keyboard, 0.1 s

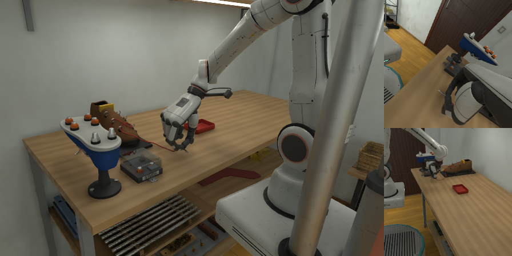R -20 417 829, -1 100 0, -72 0 -70, 0, tips 24 56 154, 27 74 157, 9 62 96, -14 59 85, -30 57 77. Base. Camera 445, 2 37 93, 100 -4 0

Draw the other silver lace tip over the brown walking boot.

> index 0 -1 0 middle 0 1 -1
